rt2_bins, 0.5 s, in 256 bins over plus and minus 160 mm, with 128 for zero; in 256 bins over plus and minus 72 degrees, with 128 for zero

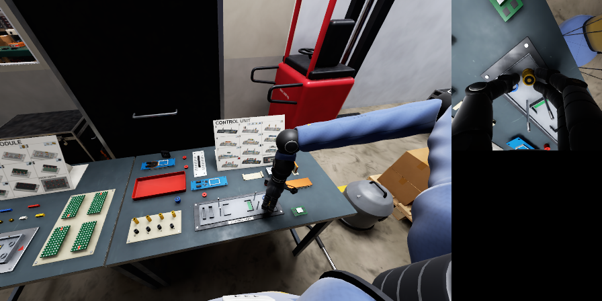R 497 -313 46, -3 2 -100, -76 65 4, 27, tips 0 -25 176, 15 24 178, -15 25 177. Base. Head -12 43. Camera 137 -25 776, 71 -14 -68, -20 -98 0

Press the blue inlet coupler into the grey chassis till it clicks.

0 128 128 153 128 128 128 209 128 128 128 128 128 128 128 128 129 128 128 128 128 128
